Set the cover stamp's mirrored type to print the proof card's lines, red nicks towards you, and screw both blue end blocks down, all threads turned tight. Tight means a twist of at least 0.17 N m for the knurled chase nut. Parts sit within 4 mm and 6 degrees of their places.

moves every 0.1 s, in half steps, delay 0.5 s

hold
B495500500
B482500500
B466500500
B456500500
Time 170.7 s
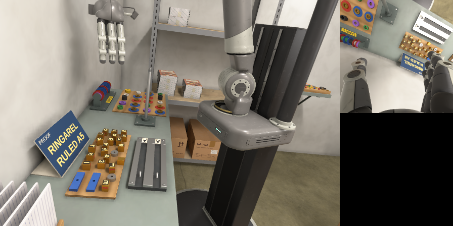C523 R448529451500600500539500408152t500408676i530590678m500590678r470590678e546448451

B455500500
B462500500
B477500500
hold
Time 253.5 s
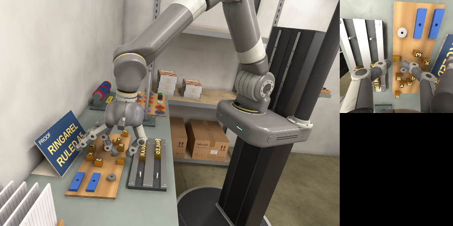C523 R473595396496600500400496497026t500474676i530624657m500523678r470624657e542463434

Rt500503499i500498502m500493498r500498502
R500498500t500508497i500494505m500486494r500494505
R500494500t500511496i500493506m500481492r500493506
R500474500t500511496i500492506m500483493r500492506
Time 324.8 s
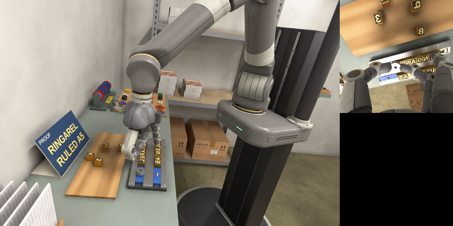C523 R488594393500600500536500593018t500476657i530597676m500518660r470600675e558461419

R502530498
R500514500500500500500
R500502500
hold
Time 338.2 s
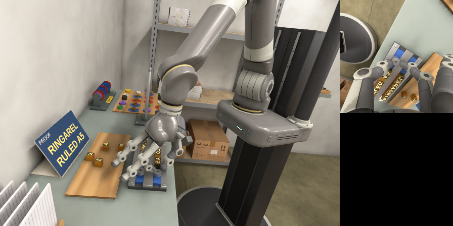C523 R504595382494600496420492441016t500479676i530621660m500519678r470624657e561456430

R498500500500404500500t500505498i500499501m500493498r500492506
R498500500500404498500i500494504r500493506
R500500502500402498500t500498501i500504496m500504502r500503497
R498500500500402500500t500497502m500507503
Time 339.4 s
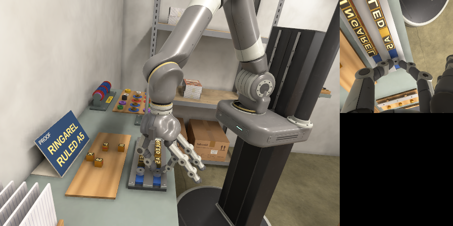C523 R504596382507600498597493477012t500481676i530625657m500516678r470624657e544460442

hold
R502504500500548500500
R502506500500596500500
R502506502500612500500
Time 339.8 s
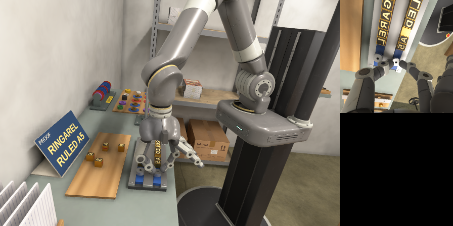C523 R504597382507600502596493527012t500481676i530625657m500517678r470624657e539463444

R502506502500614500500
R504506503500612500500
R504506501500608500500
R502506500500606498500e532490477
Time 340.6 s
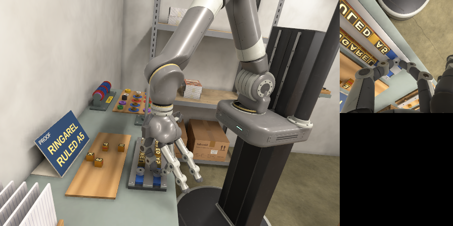C523 R504597382504600495569493428013t500481676i530625657m500517678r470624657e545459441

R502506498500600500500
R502506498500598500500
R502506498500598500500
R502506498500600500500m500499500
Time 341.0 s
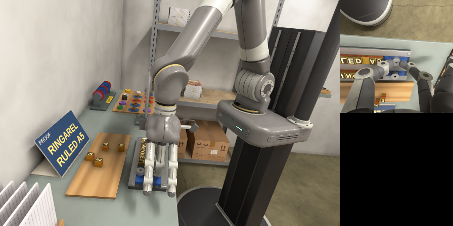C523 R504597382500600493497493400013t500481676i530625657m500517678r470624657e552457436

R500506498500600502500
R500506498500600502500
R500506498500602500500
R498506498500606500500t500501501m500498500
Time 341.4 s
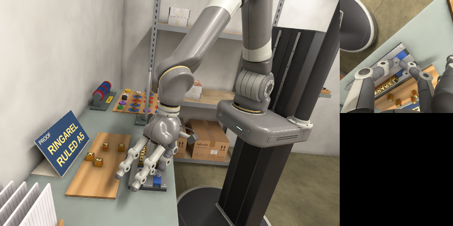C523 R504597382495600495430493429013t500481676i530625657m500517678r470624657e558456431

R498506498500606500500
R498506498500610502500m500498499
R498506500500616502500
R498506500500618500500
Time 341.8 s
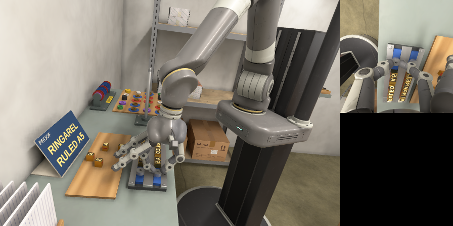C523 R504597382493600500400493496013t500481676i530625657m500517678r470624657e563457425

R498506500500618500500
R498506502502618500500m500497500
R498506502502618500500
R498506502500618500500
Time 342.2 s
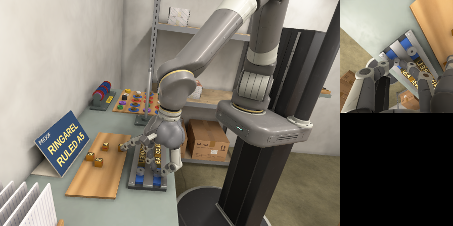C523 R504597382495600505429493570013t500481676i530625657m500517678r470624657e566459418

R499504504500618500500t500500499
R500500502500558500500t500497499m500500499
R500494500500460500500m500501499
R500492502500402500500
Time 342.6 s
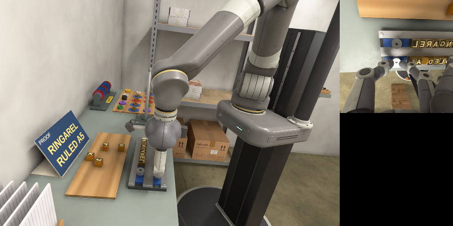C523 R504597382501600507511493599013t500481676i530625657m500517678r470624657e570462410

R502494500500386500500m500502500
R502498498500384500500
R500500500500386502500
R500500500500386502500
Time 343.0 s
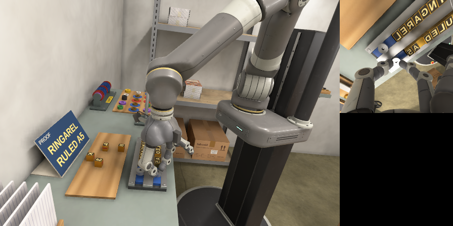C523 R504597382505600506560493580014t500480676i530625657m500517678r470624657e572465405

R502500502500386500500
R500498502500388500500
R500498502500392500500
R500500500500396500500
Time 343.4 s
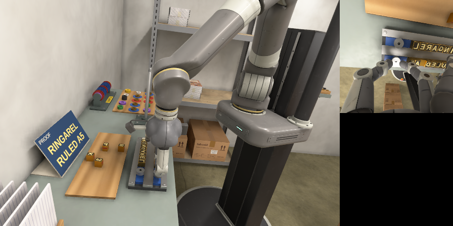C523 R504596382499600507477493597017t500478675i530625657m500518678r470624657e570461411

R500500500500400498500
R500500502500402498500
R500500502500402500500
R500500502500404500500t500501500
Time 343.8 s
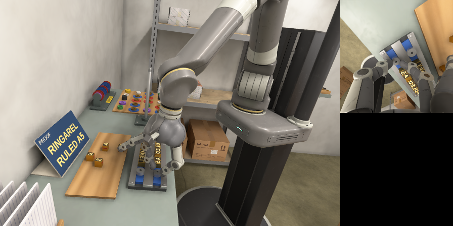C523 R504596382493600503410492544017t500478675i530625657m500519678r470624657e567458419

R500500502498406500500i500499501m500499500
R500500502498408500500t500500501i500500501m500500501
R500500502500408500500t500501500m500499500
R500500500502406498500t500504499i500496503m500494498r500496503
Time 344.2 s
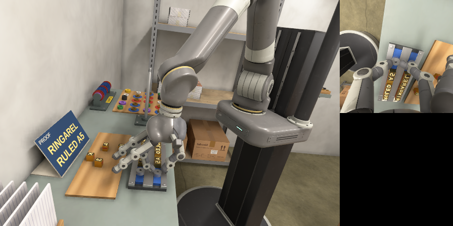C523 R504596382493600498406493467017t500478675i530625657m500519678r470624657e563456426

R498500500500406498500t500501500i500499500m500499500r500501500
R498500500500406500500t500503499i500501499m500496499r500499501
R498500500500404500500t500500501i500505495m500501501r500502499
R500500500500404500500t500502500i500505496m500498500r500500501e476508510
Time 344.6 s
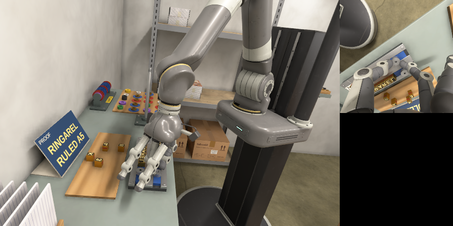C523 R504596382496600493452492413016t500479676i530625657m500519678r470624657e558456433

R498500500500402500500t500500501i500505496m500502501r500501499
R498500500500400500500
R500502500500398498500
R500502500500396500500r500504497
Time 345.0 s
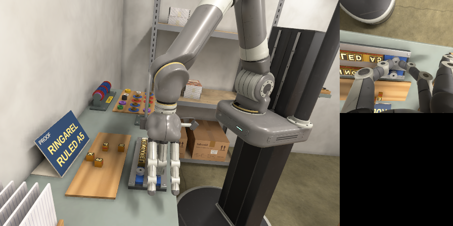C523 R504596382501600493523493403011t500481675i530620661m500515677r470624658e553457437

R500504498500392500500
R500508498500394500500r500502498
R498508498500430500500
R500506500500476500500
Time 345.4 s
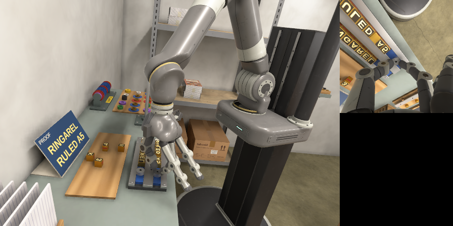C523 R504596382506600496584493447012t500481676i530624658m500516678r470622660e547459440

hold
Rt500500499
R502504500500506498500
R502506500500544498500m500499500
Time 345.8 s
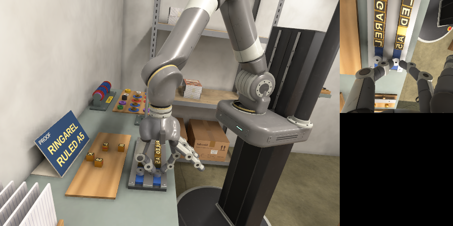C523 R504597382507600501597493523012t500481676i530625657m500517678r470625657e541462442

R502506502500588500500
R504506503500608500500
R502506500500612500500
R502506500500612500500m500498499
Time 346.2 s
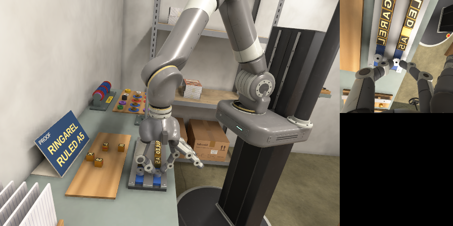C523 R504597382507600502596493527013t500481676i530625657m500517678r470625657e540462442

R504506501500610500500t500503499i500498502m500494498r500496503
R502506500500608500500t500504499i500494505m500493498r500493506
R502506500500604500500i500492506r500492506e532490477
R502506500500602500500i500493506r500492506
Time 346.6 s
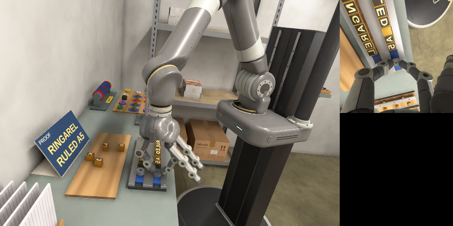C523 R504597382507600497593493464013t500481675i530625657m500517678r470625657e543461441

R502506500498602500500i500492506r500492506
R502506500498600500500i500492506r500492505
R502506500500600500500i500496503r500492505
R502506498500600500500i500497502r500494504
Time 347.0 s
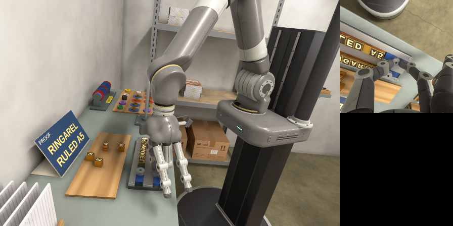C523 R504597382502600494537493407012t500481675i530621661m500516677r470620661e549458438

R502506498500598500500
R502506498500598500500
R502506498500600500500
R500506498500600500500i500499501r500499500
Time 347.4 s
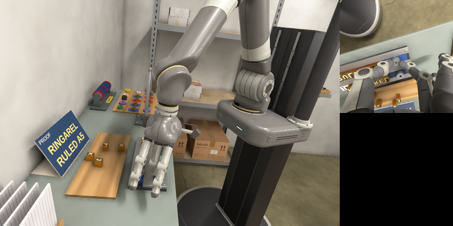C523 R504597382497600493463492408011t500481675i530611668m500516678r470610668e555457433

R500506498500602500500
R500506498500604500500
R500506498500608500500i500502498
R500506498500610500500
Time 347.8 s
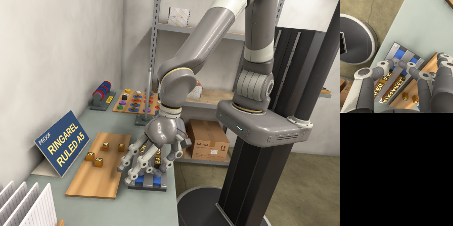C523 R504597382493600497410493457011t500481675i530609669m500516678r470605671e561456427

R500506500500614500500i500502499e523518453
R500506500500618500500i500497502r500499501
R500506500500620500500i500497502
R498506500500618500500i500502499
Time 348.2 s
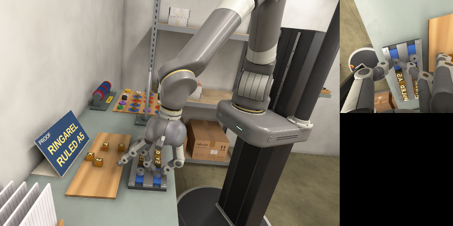C523 R504597382493600503406493533011t500481675i530609670m500516678r470604671e565458421

R498506500502618500500
R500506500502620500500
R500504502500620502500
R500500502500564500500t500502499i500501499m500497499
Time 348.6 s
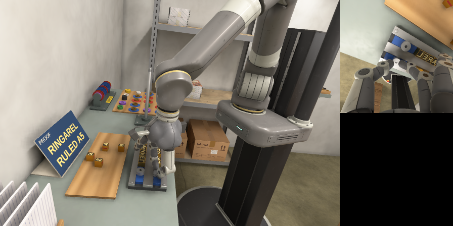C523 R504597382498600507465493593011t500481675i530608670m500516678r470604671e570461412

R500494500500468500500t500501500i500498501m500501500
R500494500500406500500t500499500m500502500
R502494500500388500500
R502498500500386500500
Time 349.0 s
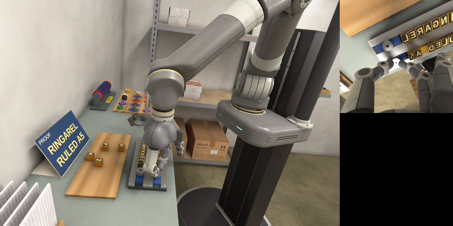C523 R504597382504600506551492586011t500481675i530610669m500516678r470604672e573466403

R500500500500386500500i500508495m500502500r500506496
R500498500498384500500t500499500i500510493r500513491
R502498500498384500500i500516488r500515490
R500500502500388500500t500499501i500511492m500501501r500512492
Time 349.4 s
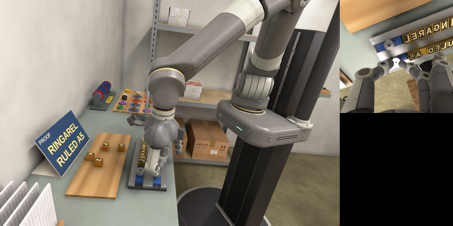C523 R504596382502600507524492597012t500481675i530604673m500516677r470604672e573465405

R500500502500392500500i500509493r500509493
R500500500500396500500
R500498502500400500500i500505496r500502498
R502500502500402500500r500504496
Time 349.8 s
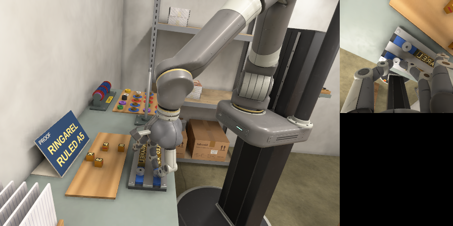C523 R504596382496600506439493579015t500480675i530609670m500518677r470612666e570460413

R500500502500402500500i500505496
R500500502500404500500t500502500i500505495m500498500r500504496
R500500500500406498500t500503499i500503497m500496499r500503497
R500500500500408498500t500506498i500499500m500491497r500499500
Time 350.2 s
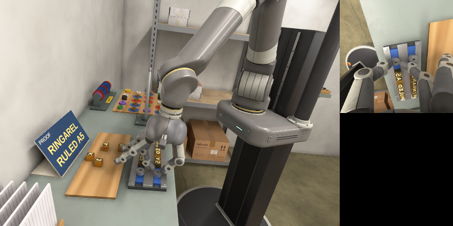C523 R504596382493600501401492507017t500479676i530617664m500519678r470621660e566457421

R498500502500408500500t500501500i500505496m500499500r500505496
R498500502498406500500i500505496r500505496
R500500500500404498500i500505496r500505496
R498500500500404500500i500504496r500504497
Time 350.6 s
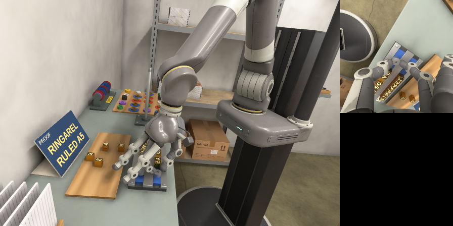C523 R504596382494600496423492437015t500480676i530621660m500518678r470621660e562456428

R498500500500406500500i500502498m500501500
R500500502500404500500
R500500500500402498500i500504496
R498500498500400500500
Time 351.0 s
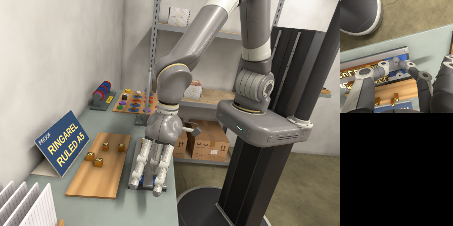C523 R504596382498600493485493401010t500482676i530622659m500515678r470622659e556456433

R498500500500398500500
R500500500500396500500e477510507
R500506498500394500500
R500512498500392500500
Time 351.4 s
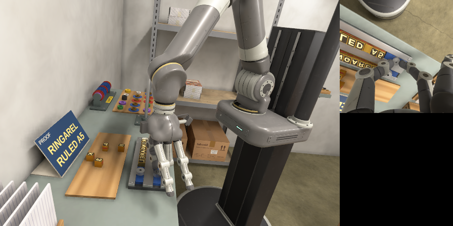C523 R504596382504600494556493418012t500482676i530622659m500516678r470624657e550458437

R498508500500426500500
R502504500500472500500
hold
hold
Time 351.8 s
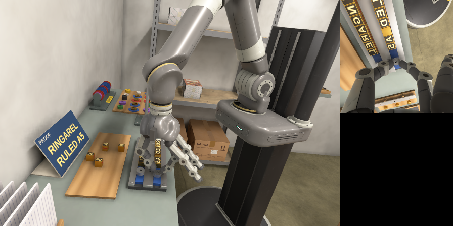C523 R504596382507600498598493483012t500482676i530622659m500517678r470625657e545460440

R502506500500550498500t500499500
R502508500500596498500
R502508500500610500500
R502506502500612500500t500499501
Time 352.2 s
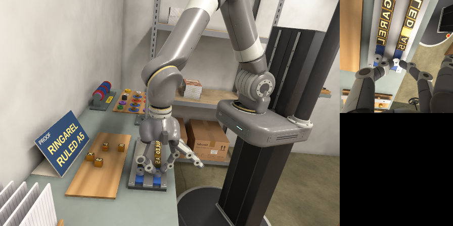C523 R504597382507600502596493528012t500482676i530622659m500517678r470625657e541462441

R502506502500612498500
R502506502500610498500i500502498m500497499
R504506501500608500500t500503499i500499500m500493498r500496504
R504506501500604500500i500496503r500493506
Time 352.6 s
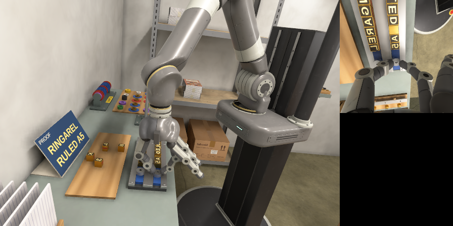C523 R504597382507600498598493482012t500481675i530622659m500517678r470625657e542461440

R504506501500602500500i500495504r500493506
R502508500500602500500t500503499i500497503m500494498r500492506
R502506500500600500500i500498501r500492506e531498472
R502506498498598500500r500492506
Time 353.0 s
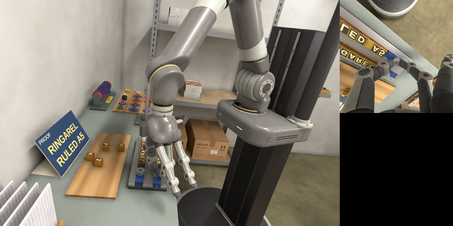C523 R504597382504600494553493415012t500481675i530622660m500517678r470625657e548459437

R502506498498598500500i500497502r500492505
R502506498500600500500i500494504
R502506498500600500500
R502506498500600500500i500497502r500496502
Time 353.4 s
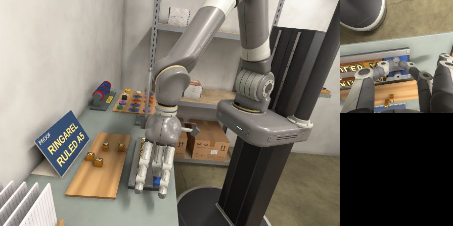C523 R504597382498600493478493403011t500482675i530613667m500516678r470616664e554457433

R500506498500600500500
R500506498500602500500r500498501
R500506498500606500500
R500506498500610500500
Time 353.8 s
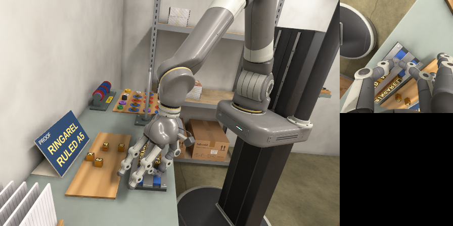C523 R504597382494600496418493443011t500482675i530609670m500516678r470606670e560457428

R500506498500614500500e524518451
R498506498502618502500
R498506498502618502500
R498506500500618500500
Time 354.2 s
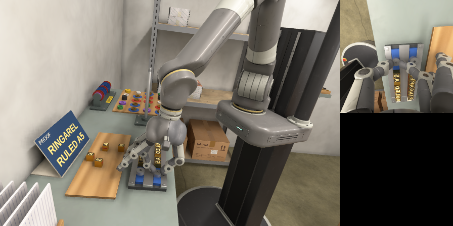C523 R504597382493600501402493516011t500482675i530607671m500516678r470604672e565458421

R498506500500618500500
R498506500500620500500
R500504502500618500500
R500502502500614500500m500495498r500501500
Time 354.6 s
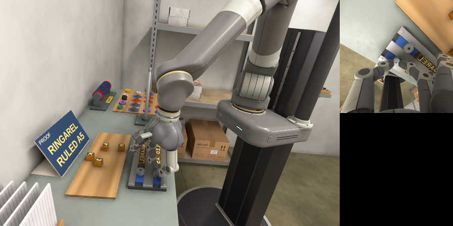C523 R504597382496600507449492585011t500482675i530607671m500516678r470604672e570461412

R500498500502548500500t500501500m500498500
R500494500500452502500t500499500m500501500r500499500
R500494502500400502500m500503501r500499500
R500494502500386500500
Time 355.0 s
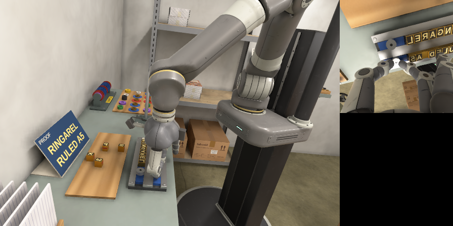C523 R504597382503600507535493593011t500482675i530607671m500516677r470604672e574466403

R500498498500384500500t500499500i500508495m500503500r500510494
R500500498500386500500t500498500i500512491m500502500r500514491
R502498500500386500500t500498501r500514490
R502498502500386500500i500505496r500511491
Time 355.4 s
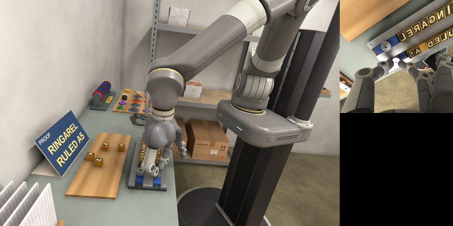C523 R504597382503600506541493591010t500481675i530607671m500515677r470603672e575467401

R500500502500388500500m500501501r500508494
R500500500500392500500i500506495r500505496
R500500500500396500500i500505496m500501500r500502498
R502500502500400498500i500505496
